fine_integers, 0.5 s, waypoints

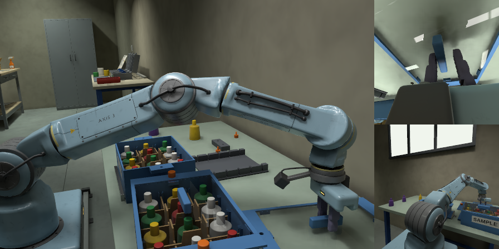R 693 -283 29, -1 -1 -100, -17 -99 1, 28. Base. Camera 250 -777 401, 28 93 -25, 95 -30 -4
69296,-28314,2927,31240,-2613,-70,2838,0,0,0

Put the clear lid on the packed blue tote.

69240,-28401,2738,31157,-2596,-87,37,5,13,1
